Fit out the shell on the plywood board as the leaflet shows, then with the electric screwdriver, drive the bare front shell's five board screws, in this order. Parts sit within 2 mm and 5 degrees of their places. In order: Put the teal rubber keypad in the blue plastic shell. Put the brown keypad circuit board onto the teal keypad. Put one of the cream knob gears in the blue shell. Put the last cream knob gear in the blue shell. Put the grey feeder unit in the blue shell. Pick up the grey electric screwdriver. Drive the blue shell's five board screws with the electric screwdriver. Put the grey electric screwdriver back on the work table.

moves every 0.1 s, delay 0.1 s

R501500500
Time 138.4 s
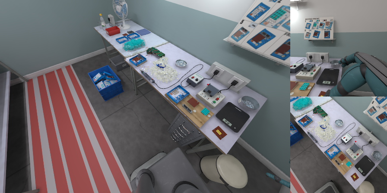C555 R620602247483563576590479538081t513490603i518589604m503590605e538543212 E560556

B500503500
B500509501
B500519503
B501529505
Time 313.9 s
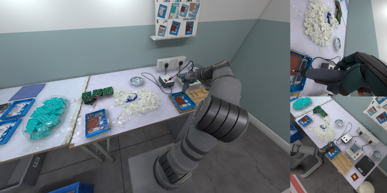C545 R569596381520583552408497540030t512516605i520558605m505559605e542551284 E483545

hold
hold
Rt503527492
hold
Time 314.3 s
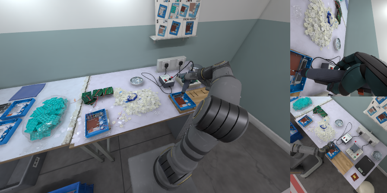C545 R569596381520583552408497540030t512516605i520558605m505559605e542551284 E483545

hold
hold
hold
hold
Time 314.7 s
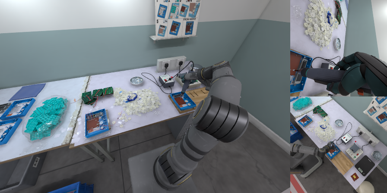C545 R569596381520583552408497540030t513516605i520558605m505558605e542551284 E483545

hold
hold
hold
hold
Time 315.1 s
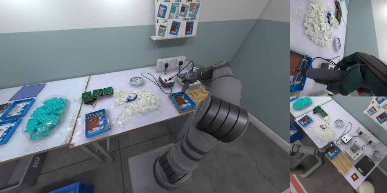C545 R569596381520583552408497540030t513516605i520558605m505558605e542551284 E483545

hold
hold
hold
hold
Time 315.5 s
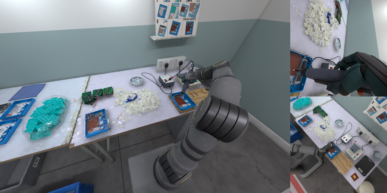C545 R569596381520583552408497540030t513516605i520558605m505558605e542551284 E483545

hold
hold
hold
hold
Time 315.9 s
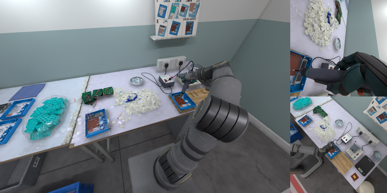C545 R569596381520583552408497540030t513516605i520558605m505558605e542551284 E483545

hold
hold
hold
hold
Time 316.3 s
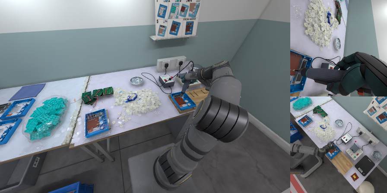C545 R569596381520583552408497540030t513516605i520558605m505558605e542551284 E483545

hold
hold
hold
hold
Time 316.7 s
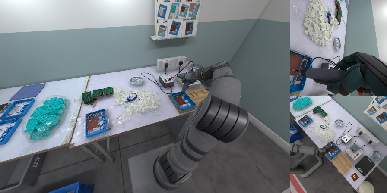C545 R569596381520583552408497540030t513516605i520558605m505558605e542551284 E483545

hold
hold
hold
hold
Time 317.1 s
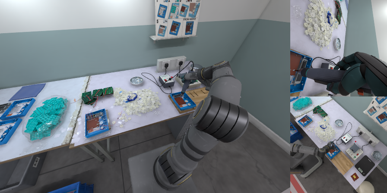C545 R569596381520583552408497540030t513516605i520558605m505558605e542551284 E483545

hold
hold
hold
hold
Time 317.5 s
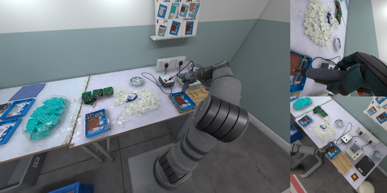C545 R569596381520583552408497540030t513516605i520558605m505558605e542551284 E483545

hold
hold
hold
hold
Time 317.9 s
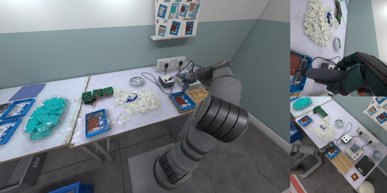C545 R569596381520583552408497540030t513516605i520558605m505558605e542551284 E483545

hold
hold
hold
hold
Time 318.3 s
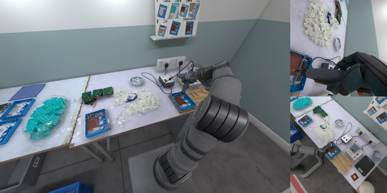C545 R569596381520583552408497540030t513516605i520558605m505558605e542551284 E483545

hold
hold
hold
hold
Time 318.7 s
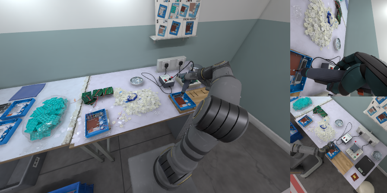C545 R569596381520583552408497540030t513516605i520558605m505558605e542551284 E483545

hold
hold
hold
hold
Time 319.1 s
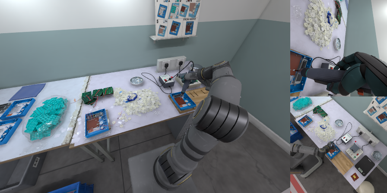C545 R569596381520583552408497540030t513516605i520558605m505558605e542551284 E483545

hold
hold
hold
hold
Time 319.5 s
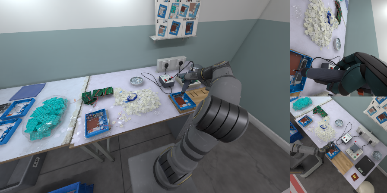C545 R569596381520583552408497540030t513516605i520558605m505558605e542551284 E483545

hold
hold
hold
hold
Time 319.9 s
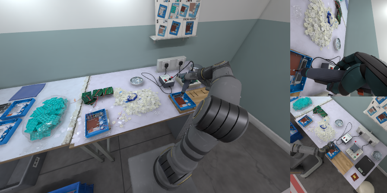C545 R569596381520583552408497540030t513516605i520558605m505558605e542551284 E483545

hold
hold
hold
hold
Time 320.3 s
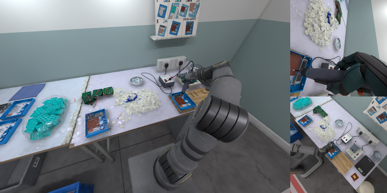C545 R569596381520583552408497540030t513516605i520558605m505558605e542551284 E483545

hold
hold
hold
R501500498
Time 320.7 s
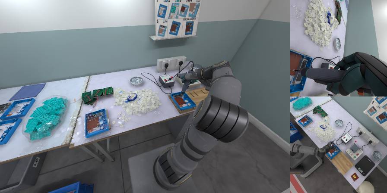C545 R569596381520583552408497540030t513516605i520558605m505558605e542551284 E483545

R501501497
hold
hold
hold
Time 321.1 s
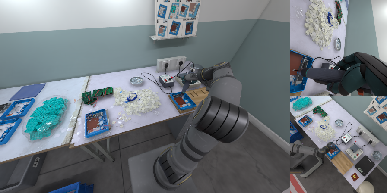C545 R569597380520583552408497540030t513516605i520558605m505558605e541550283 E483545

hold
R500499500
hold
hold
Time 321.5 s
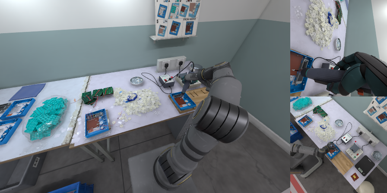C545 R569597380520583552408497540030t513516605i520558605m505558605e541550283 E483545

R500500500
R500505500
R500509500
R500509499t501527492
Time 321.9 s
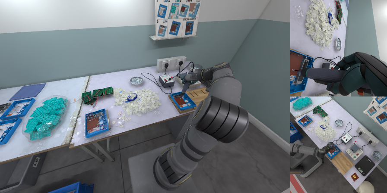C545 R569598380520583552408497540030t513516605i520558605m505558605e541550283 E483545

R500505499
hold
hold
hold
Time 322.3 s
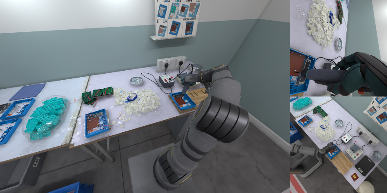C545 R569600380520583552408497540030t511516604i520558605m505559605e542550283 E483545

hold
hold
Rt504527492
hold
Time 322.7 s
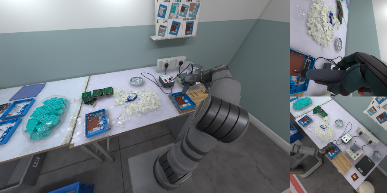C545 R569600380520583552408497540030t511516604i520558605m505559605e542550283 E483545

hold
hold
hold
R500497500
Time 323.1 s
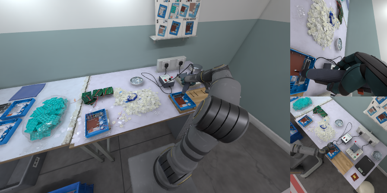C545 R569600380520583552408497540030t512516605i520558605m505559605e542550283 E483545

R500494500
R500492500
R500492500
hold
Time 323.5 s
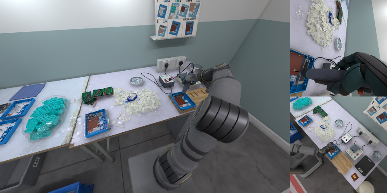C545 R569598380520583552408497540030t512516605i520558605m505559605e541550283 E483545

hold
hold
hold
hold
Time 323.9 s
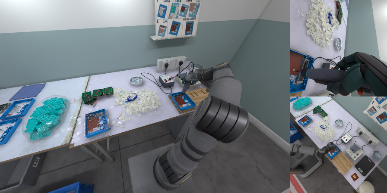C545 R569597380520583552408497540030t513516605i520558605m505559605e541550283 E483545

hold
hold
hold
hold
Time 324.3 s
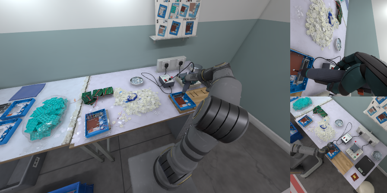C545 R569597380520583552408497540030t513516605i520558605m505559605e541550283 E483545

hold
hold
hold
hold
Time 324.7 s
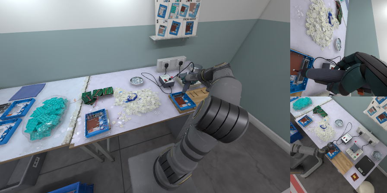C545 R569597380520583552408497540030t513516605i520558605m505559605e541550283 E483545

hold
hold
hold
hold
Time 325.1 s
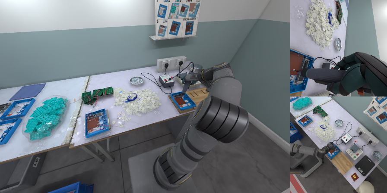C545 R569597380520583552408497540030t513516605i520558605m505559605e541550283 E483545

hold
hold
hold
hold
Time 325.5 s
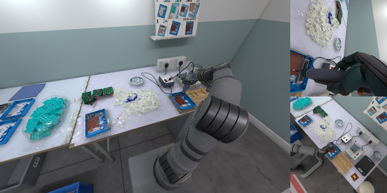C545 R569597380520583552408497540030t513516605i520558605m505559605e541550283 E483545

hold
hold
hold
R499499501499500500500
